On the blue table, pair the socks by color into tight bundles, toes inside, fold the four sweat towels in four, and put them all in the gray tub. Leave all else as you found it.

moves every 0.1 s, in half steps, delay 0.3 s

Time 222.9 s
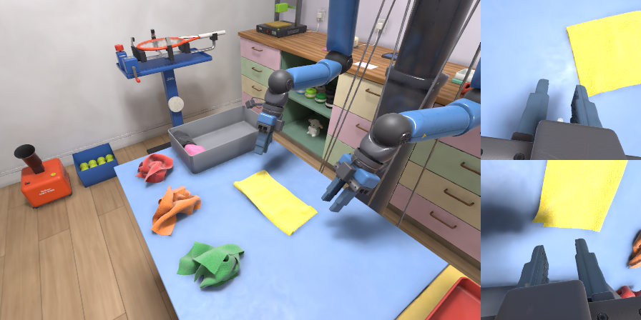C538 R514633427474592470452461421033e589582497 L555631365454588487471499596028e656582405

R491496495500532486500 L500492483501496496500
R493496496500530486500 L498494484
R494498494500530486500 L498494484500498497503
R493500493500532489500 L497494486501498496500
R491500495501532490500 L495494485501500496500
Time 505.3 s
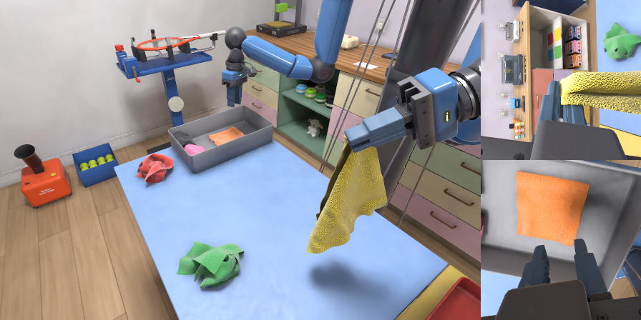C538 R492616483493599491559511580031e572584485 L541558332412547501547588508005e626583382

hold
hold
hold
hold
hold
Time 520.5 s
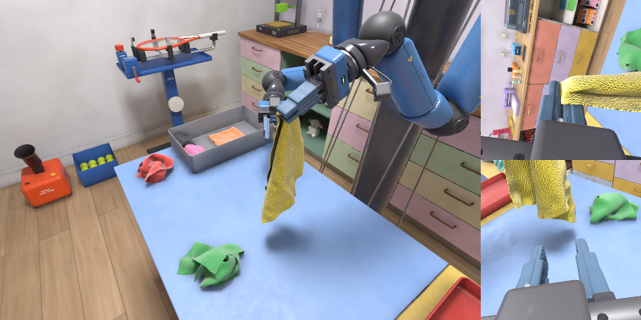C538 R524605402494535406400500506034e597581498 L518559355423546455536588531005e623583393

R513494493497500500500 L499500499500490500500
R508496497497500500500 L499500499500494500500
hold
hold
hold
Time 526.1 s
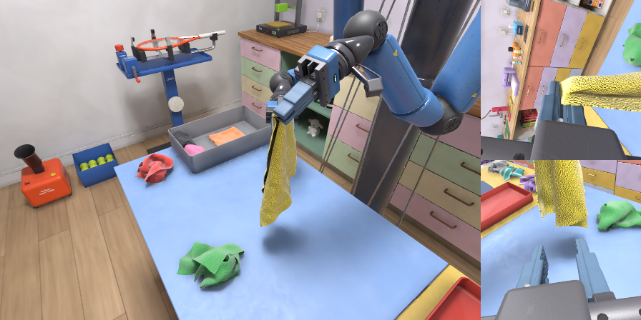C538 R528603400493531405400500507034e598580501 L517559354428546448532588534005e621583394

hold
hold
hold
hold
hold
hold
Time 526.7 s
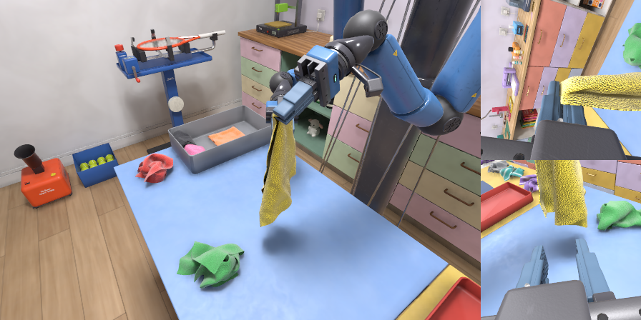C538 R528603400493531405400500507034e598580501 L517559354428547448532588534005e621583394

R504494487500502500500
R508488472501504501500
R509484462503506500500
R511482460503508500500
R511482457503506500500
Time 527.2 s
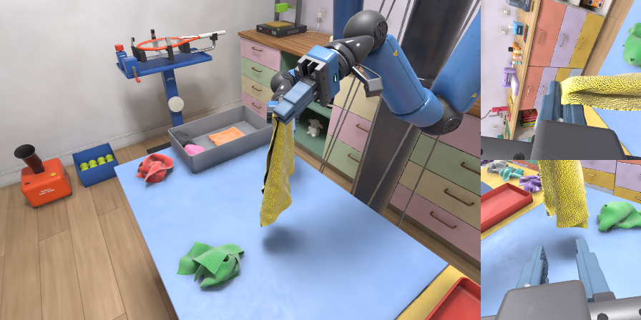C538 R529602396491532406400500509034e597580502 L517559354428546448532588534005e621583394

R508486457503504500500
R506492462
R502498466500502500500
R499504466
R497510466
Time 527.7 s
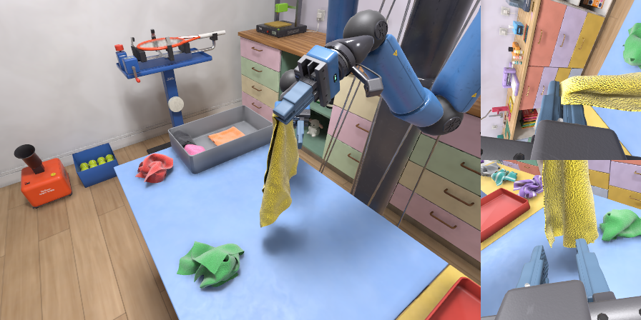C538 R532598385487534407401500514034e589581503 L517559354428547448532588534005e621583394

R494512469
R494514472
R495512476
R497508480
hold
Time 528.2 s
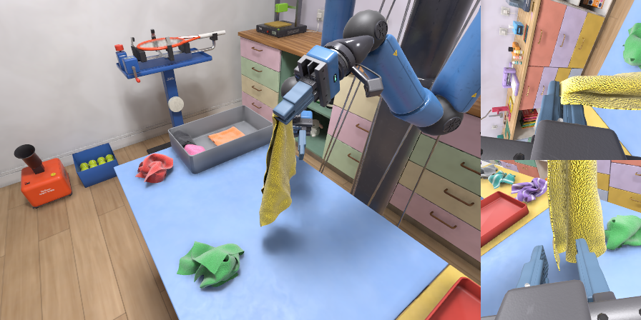C538 R530601377487534407401500514034e584583497 L517559354428547448532588534005e621583394

hold
R500500500
hold
hold
hold
hold
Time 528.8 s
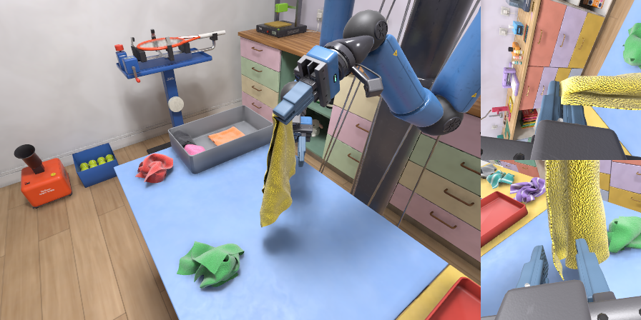C538 R530603374487534407401500514034e582583495 L517559354428546448532588534005e621583394

hold
hold
hold
hold
hold
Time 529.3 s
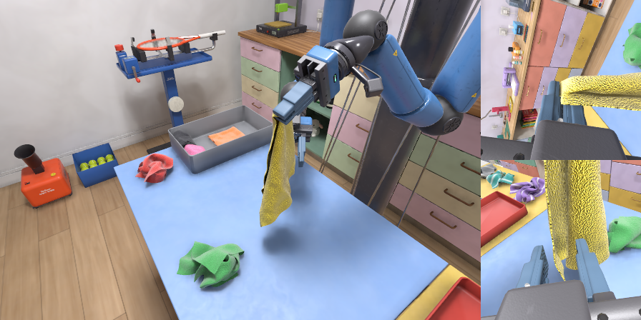C538 R530603374487534407401500514034e582583495 L517559354428546448532588534005e621583394

hold
hold
hold
hold
hold
hold
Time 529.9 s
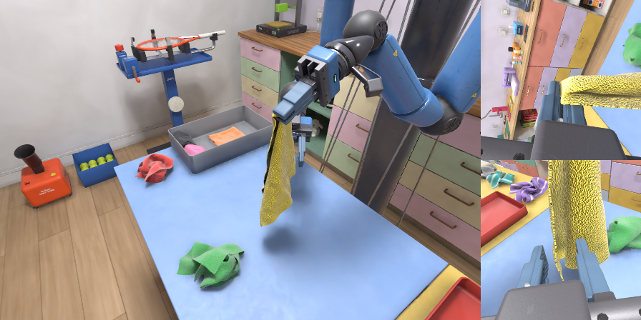C538 R530603374487534407401500514034e582583495 L517559354428546448532588534005e621583394

hold
hold
hold
hold
hold
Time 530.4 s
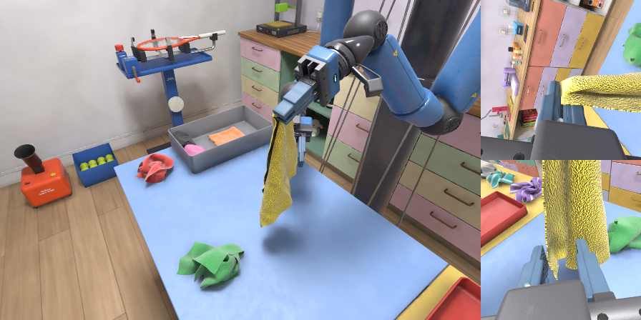C538 R530603374487534407401500514034e582583495 L517559354428546448532588534005e621583394

hold
hold
hold
hold
hold
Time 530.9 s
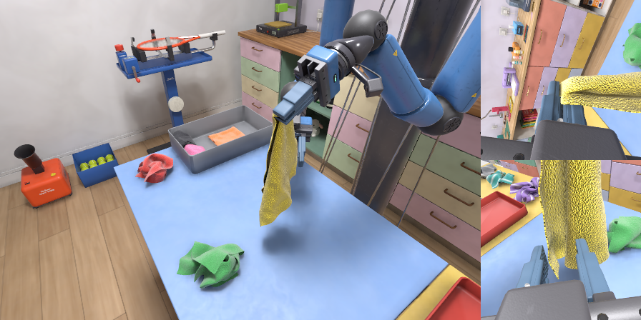C538 R530603374487534407401500514034e582583495 L517559354428547448532588534005e621583394

hold
hold
hold
hold
hold
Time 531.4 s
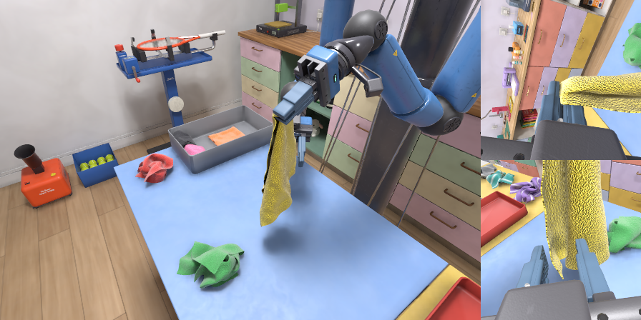C538 R530603374487534407401500514034e582583495 L517559354428547448532588534005e621583394

R500500500500500500466
hold
hold
hold
hold
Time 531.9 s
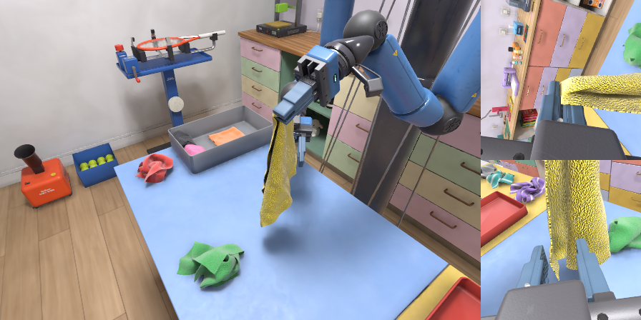C538 R530603374487534407401500514034e582583495 L517559354428546448532588534005e621583394

hold
hold
hold
hold
hold
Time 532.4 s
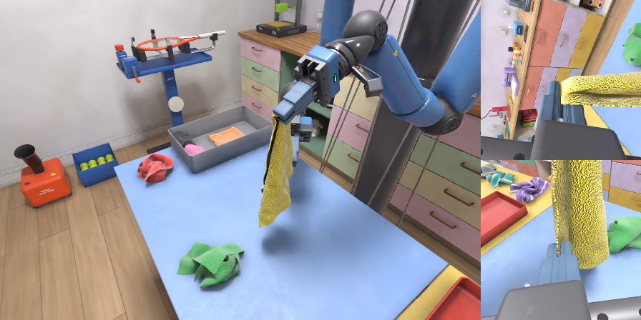C538 R530603374487534407401500514002e582583495 L517559354428546448532588534005e621583394

hold
hold
hold
hold
hold
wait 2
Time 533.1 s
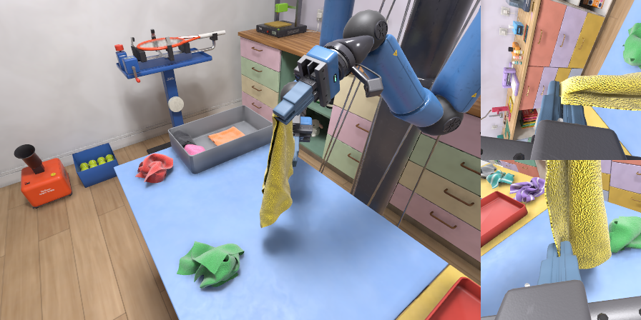C538 R530603374487534407401500514002e582583495 L517559354428547448532588534005e621583394

hold
hold
hold
hold
hold
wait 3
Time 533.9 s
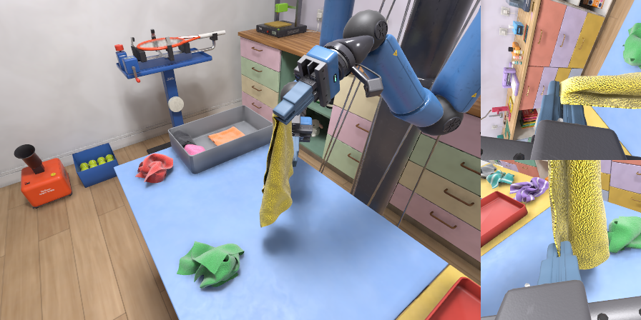C538 R530603374487534407401500514002e582583495 L517559354428546448532588534005e621583394

hold
hold
hold
hold
hold
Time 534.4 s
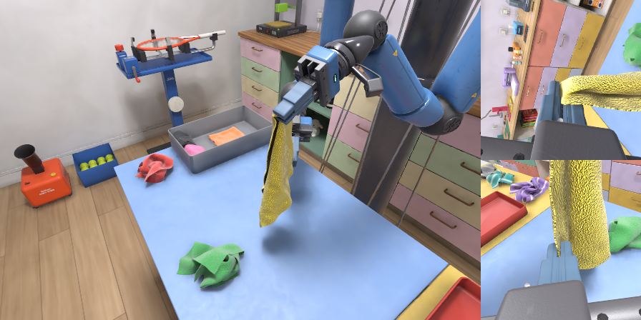C538 R530603374487534407401500514002e582583495 L517559354428546448532588534005e621583394

hold
hold
hold
hold
hold
hold
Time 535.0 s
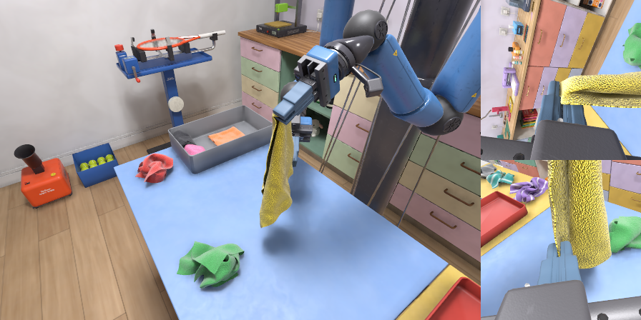C538 R530603374487534407401500514002e582583495 L517559354428547448532588534005e621583394

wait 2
R499498501501500501500
R495494509503500508500 L501500501
R489490514506500514500 L501500504
R483486520507500518500 L503502506501502499500
R481484523509500522500 L504502504500504497500
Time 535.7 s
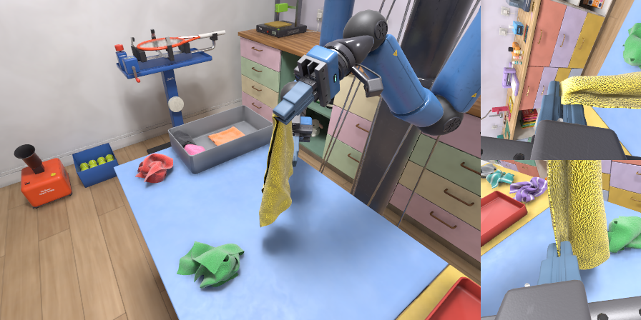C538 R529602375486535407401497514002e582583496 L517559354428547448532588534005e621583394

R479484524510502527500 L504502504
R478482526512502528500 L506502506
R476480527512500528500 L504502507501502499500
R477478530510500530500 L504500507500504497500
R477480530512502531500 L504500507
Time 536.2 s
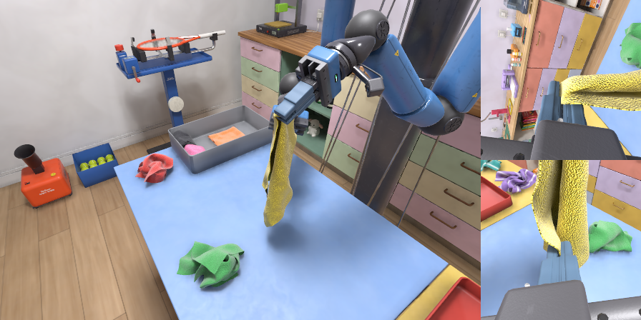C538 R524598381477539411404474513002e585583498 L519560355428547449534588534005e622583394

R478482529515502528500 L506504508500504500500
R479480530515500525500 L509506511501504499500
R481478531517500525500 L510508513500502497500
R478478532520502525500 L509510514500502497500
R478478532522502524500 L510512515500504497500
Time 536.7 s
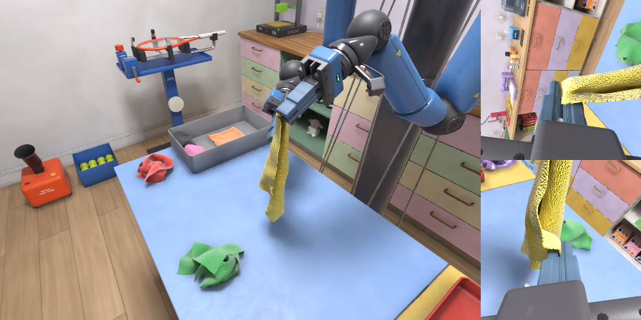C538 R518593389467542415414450509002e587582500 L520561357427548452536587533005e624583394

R478476532520500525500 L513514518500504497500
R479476533520500525500 L515516520501504496500
R479478533520500525500 L515516520500506494500
R478478532520500522500 L513516518
R479480530522500521500 L513518518500504497500
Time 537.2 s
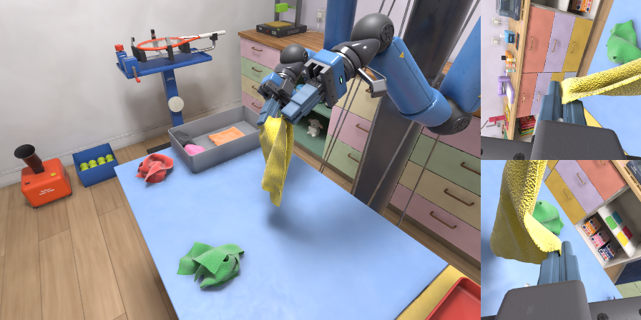C538 R512587398456548424428430498002e588582500 L523564362427551454540586532005e629584395

R481480529522500521500 L514518517501506496500
R484480529523500517500 L516520515501506493500
R485480530524500515500 L516520515501506493500
R484482529526500514500 L516522515500506494500
R486482526524500512500 L516522515500506494500
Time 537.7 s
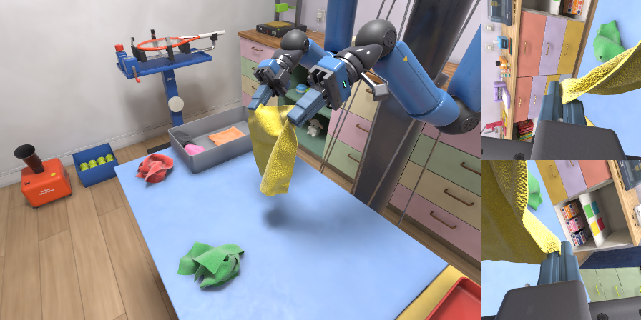C538 R506581406445552434444419482002e588582499 L527569367427554458545584530005e635584396

R489484523520500511500 L514518514500506494500
R490488519516500510500 L510514510501504496500
R495494511510502504500 L506508506
R500498503
R500500500501500501500
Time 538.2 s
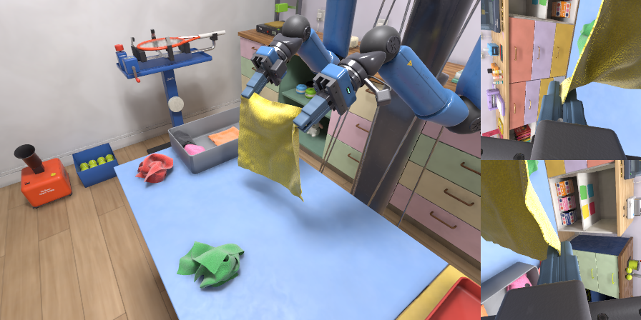C538 R502576414438558447455419463002e585583495 L531575371428558462551581528005e641584396

hold
hold
hold
hold
hold
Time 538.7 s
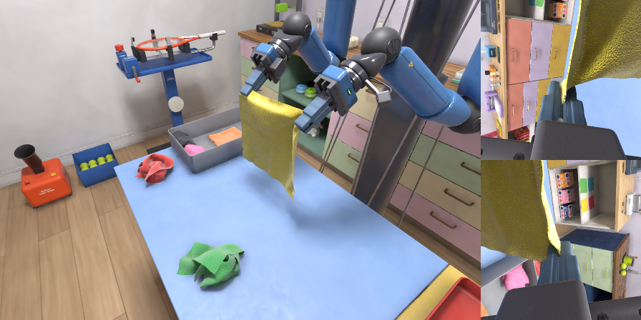C538 R502576415438559449455419462002e584583495 L531576371428559462552581528005e641584396

hold
hold
hold
hold
hold
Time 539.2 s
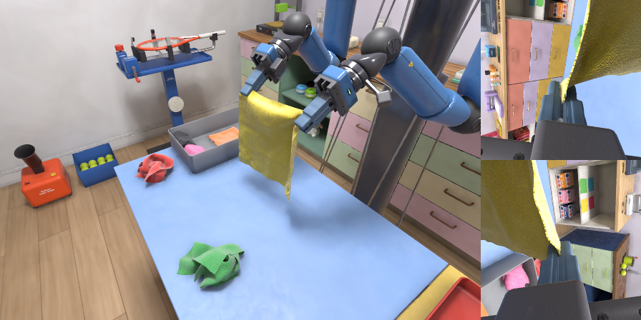C538 R502576414438559448455419462002e584583495 L531576371428559462552581528005e641584396

hold
hold
hold
hold
hold
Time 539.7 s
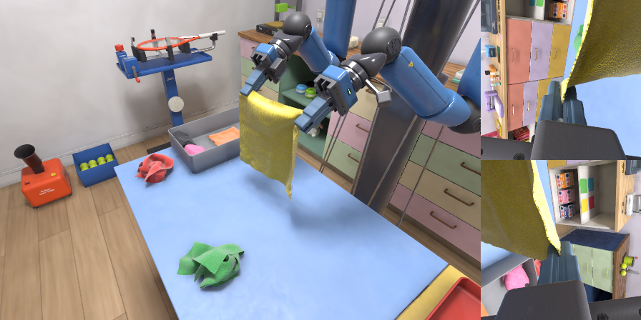C538 R502576414438559448455419462002e584583495 L531576371428559462552581528005e641584396

hold
hold
hold
hold
hold
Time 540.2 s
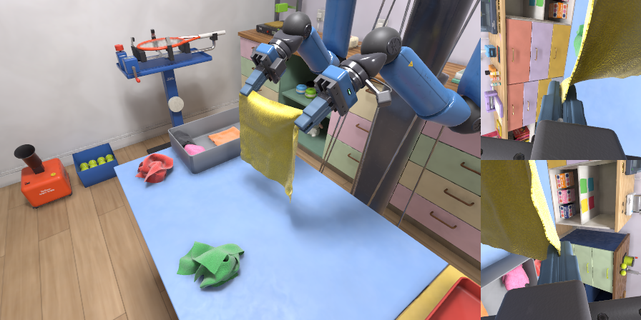C538 R502576414438559448455419462002e584583495 L531576371428559462552581528005e641584396

hold
hold
hold
hold
hold
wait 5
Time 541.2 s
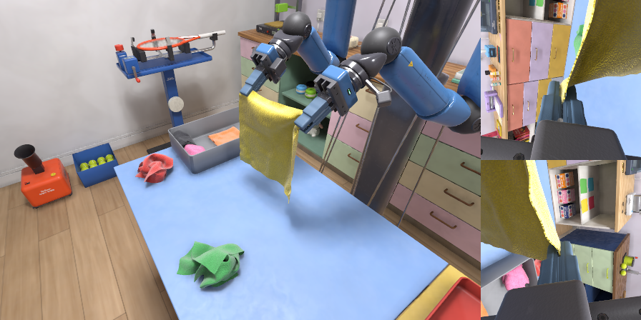C538 R502576414438559448455419462002e584583495 L531576371428559462552581528005e641584396

hold
hold
hold
R509508505501498499500 L509508505500500497500
R520516511503498497500 L519518512501500496500
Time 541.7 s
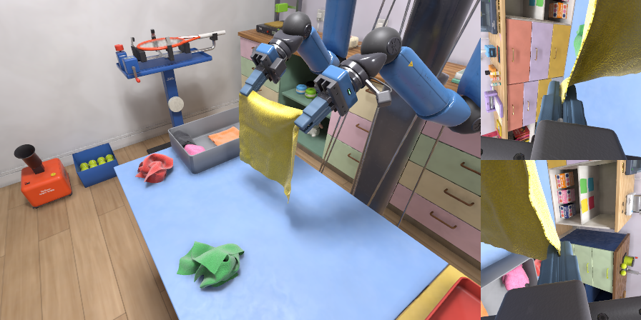C538 R502576414438559448455419462002e584583495 L531576371428559462552581528005e641584396

R526522516504500496500 L527522518503500494500
R529526519504500496500 L531526519504500493500
R530530521504500496500 L529530519504500493500
R529534519506500494500 L527532518504500493500
R524540518507498490500 L524538515504502490500
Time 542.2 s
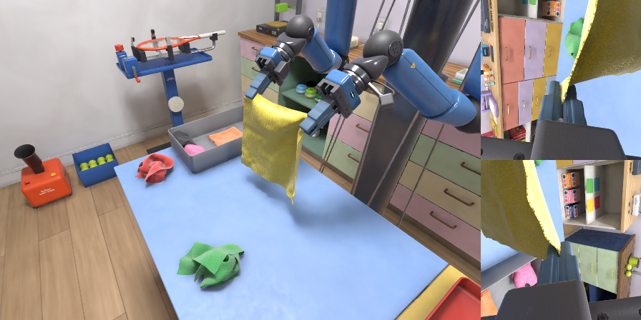C538 R508581418440562450452422460002e589582501 L538582375432563463556578529005e647583396

R520544514507498490500 L522542515505502489500
R516546510510500490500 L517546511507500487500
R510546507511500488500 L511548505507500487500
R496544499511500488500 L497544497507500487500
R483540489510500487500 L483540489508500486500
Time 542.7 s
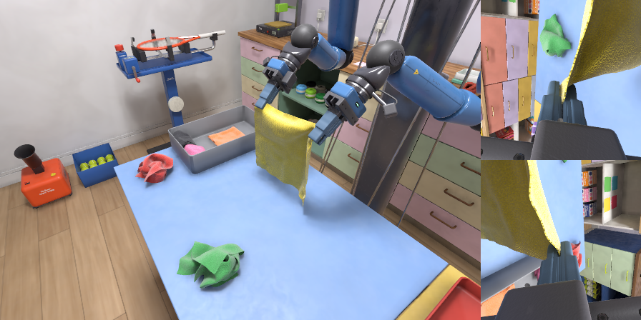C538 R514593422446571454446429454002e593580507 L543593379438571467563570533005e653582395

R471536481510500487500 L470536482508500486500
R464536477511500488500 L463536475508500486500
R461534474511500488500 L461534474507500487500
R460532472510500487500 L461532474507500487500
R463532475510500487500 L463532475507500487500
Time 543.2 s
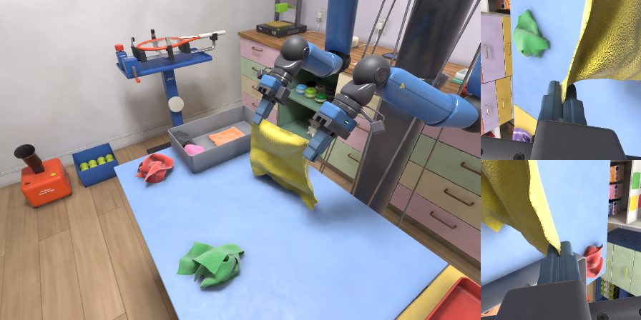C538 R509603419454580461439439448002e587583498 L538603375447580472571559537005e644584396

R467532477510500490500 L467532477505500489500
R468532478508500491500 L468532478505500489500
R466532478510500490500 L466532478505500489500
R464532477510500490500 L464532477505500489500
R466532475507500490500 L466532475505498489500
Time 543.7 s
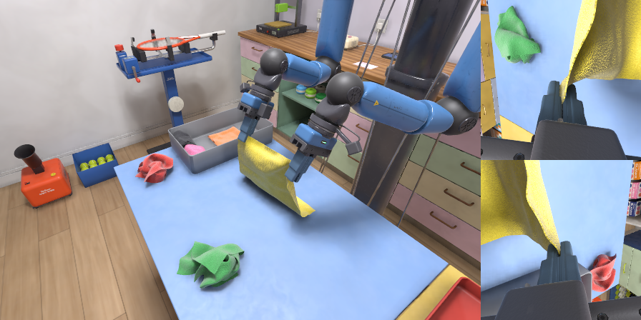C538 R498613412463587468434451443002e574584484 L528613368457588478578548541005e628584395

R467532477507500490500 L466532478505500489500
R467530479508500491500 L467530479505500489500
R470526482507500493500 L471526481505500491500
R473522482507500493500 L476524482504500493500
R478518485506500494500 L478520485504500493500
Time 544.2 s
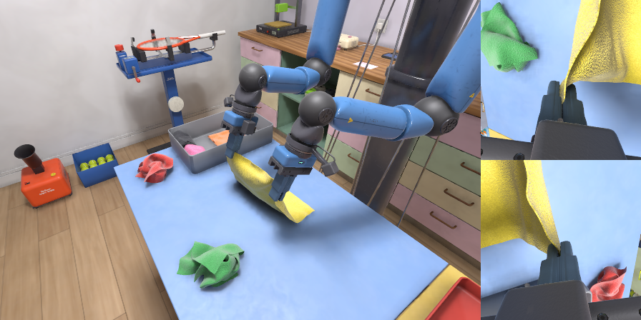C538 R489622405471593476429463440002e563582473 L518622362468593482582537543005e613581391

R484514488504500496500 L483514489503500494500
R490508493 L490508493
hold
hold
hold
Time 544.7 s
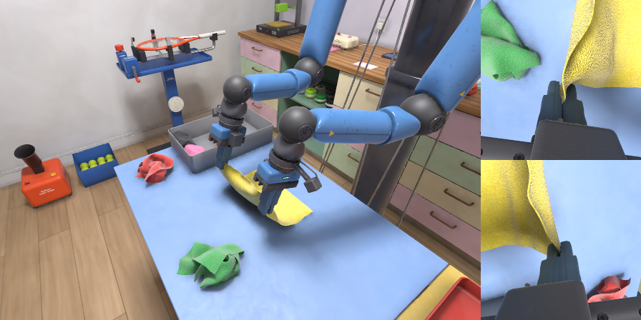C538 R483627401476595480428469438002e556580467 L512627358473595485584531544005e605578388

hold
hold
hold
hold
hold
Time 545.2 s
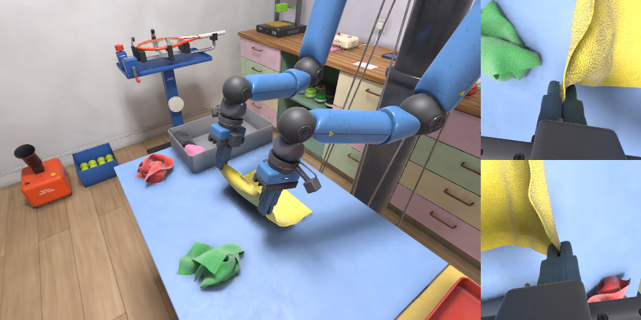C538 R483627401476595480428469438002e556580467 L512627358473595485584531544005e605579388

hold
hold
hold
hold
hold
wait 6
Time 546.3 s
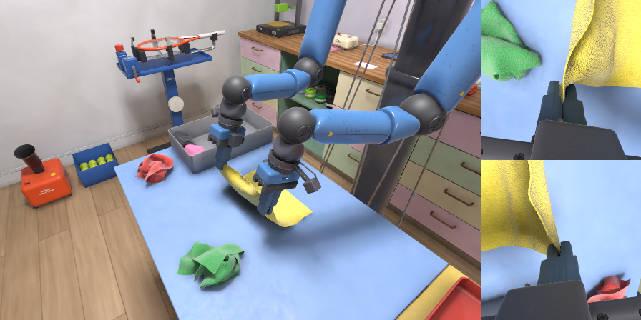C538 R483627401476595480428469438002e556580467 L512627358473595485584531544005e605579388

hold
hold
hold
hold
hold
hold
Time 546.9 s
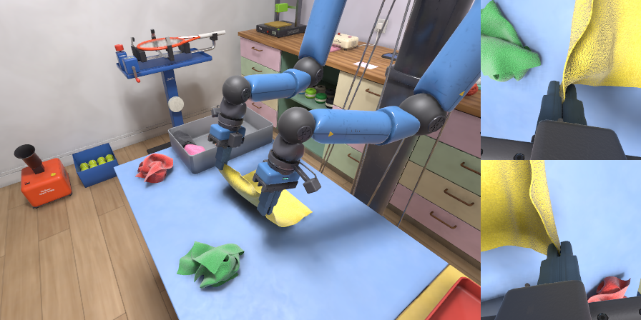C538 R483627401476595480428469438002e556580467 L512627358473595485584531544005e605579388

hold
hold
hold
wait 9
R501500501 L501500501
R509502505499500501500 L507502507499500501500
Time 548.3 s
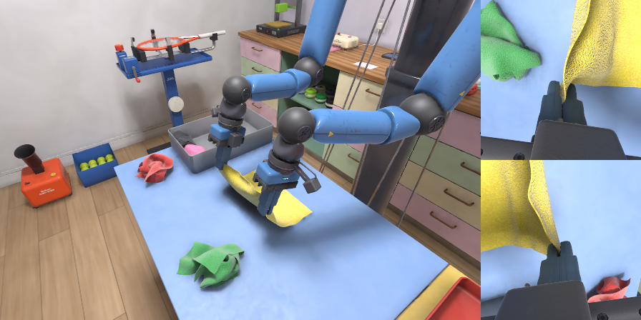C538 R483627401476595480428469438002e556580467 L512627358473595485584531544005e605579388

R516504512497502503500 L516504512497498506500
R523506519494502506500 L524504518496498507500
R526508522493500507500 L529504522496498507500
R529510522493500507500 L529506522496498510500
R529510522493500507500 L529510522495498511500
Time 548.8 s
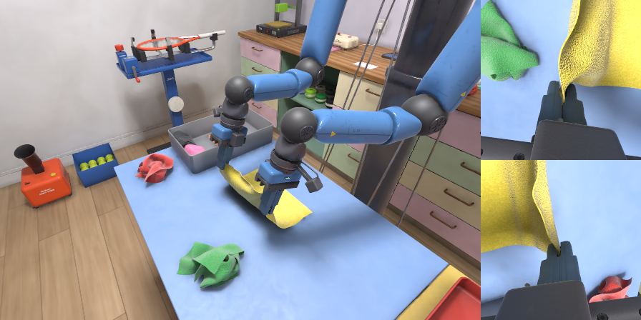C538 R485628403474594478428466439002e560582471 L515628360471594484583534545005e611580390

R527510524493500507500 L529510522495498511500
R527512524493502507500 L529510522496496510500
R529514522492502509500 L529514522495496509500
R529516522493500510500 L529516522493498510500
R527518524492500511500 L529518522493498513500
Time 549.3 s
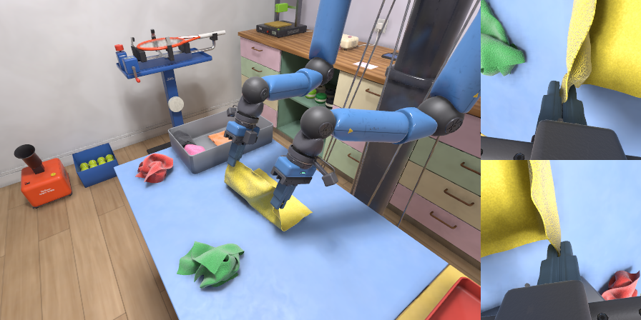C538 R493630410467590472431457442002e572584482 L523630366462590479578543545005e625583394

R527520521490500510500 L529520522493496513500
R527522521490500510500 L529522522493496513500
R527522521492500511500 L530524521493496510500
R524522521492500511500 L529524519493496510500
R522524518490500510500 L524524518493496510500
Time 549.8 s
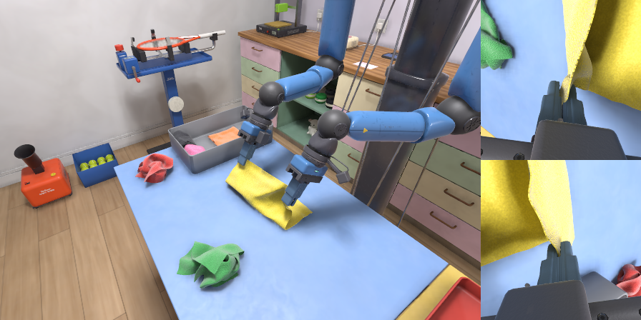C538 R501635416459584465435446447002e583583493 L531635372454584471571554544005e639584396

R522524518492500509500 L523524517495496509500
R522524518495500509500 L523524517495496509500
R520524517495500509500 L523524517495496509500
R520524514493500507500 L522524515496496507500
R516520512494500506500 L519520512497496506500
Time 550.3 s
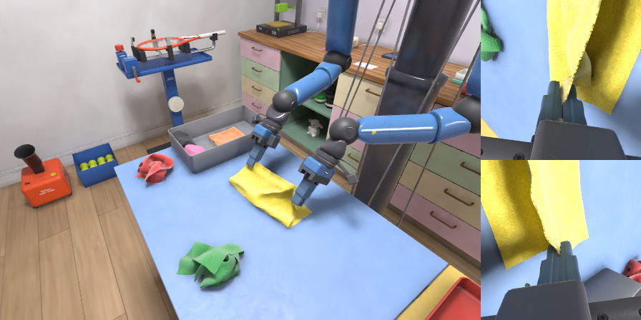C538 R508643422450576459441436451002e592581502 L539643378447576463563565543005e648583395

R513516510496500504500 L513516510497498506500
R507508504
L501502501
hold
L500500500
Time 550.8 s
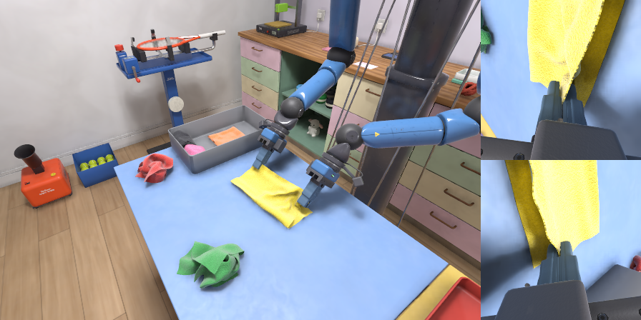C538 R512648425447572456444431454002e595580506 L543647381444572460558569542005e652583393

hold
hold
hold
hold
hold
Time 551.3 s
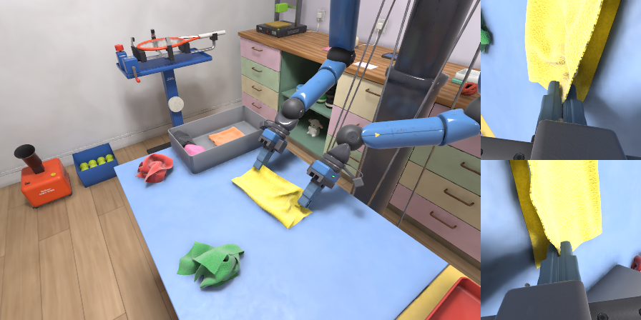C538 R512648424447572456444431454002e595580506 L543648381444572460559569542005e652583393

hold
hold
hold
hold
hold
